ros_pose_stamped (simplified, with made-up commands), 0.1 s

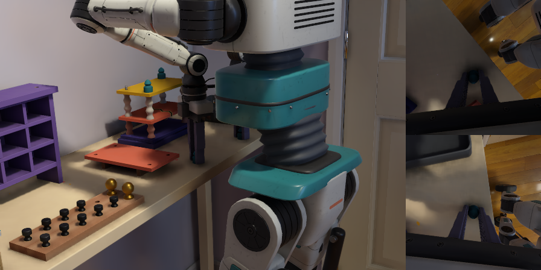R 313 -228 15, 0 0 -100, -99 17 0, 25. L 281 15 15, 0 0 -100, -92 39 0, 26. Base. Camera -673 1049 510, 64 -71 -29, -75 -66 -4
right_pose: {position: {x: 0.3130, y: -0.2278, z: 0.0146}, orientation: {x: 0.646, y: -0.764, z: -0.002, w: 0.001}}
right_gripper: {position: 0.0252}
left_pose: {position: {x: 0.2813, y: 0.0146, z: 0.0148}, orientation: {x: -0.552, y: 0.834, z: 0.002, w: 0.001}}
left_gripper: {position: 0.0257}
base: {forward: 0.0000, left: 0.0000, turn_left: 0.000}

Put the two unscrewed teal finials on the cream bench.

right_pose: {position: {x: 0.3131, y: -0.2278, z: 0.0144}, orientation: {x: 0.645, y: -0.764, z: -0.002, w: 0.002}}
right_gripper: {position: 0.0522}
left_pose: {position: {x: 0.2813, y: 0.0146, z: 0.0137}, orientation: {x: -0.552, y: 0.834, z: 0.002, w: 0.000}}
left_gripper: {position: 0.0517}
base: {forward: 0.0001, left: 0.0000, turn_left: 0.000}
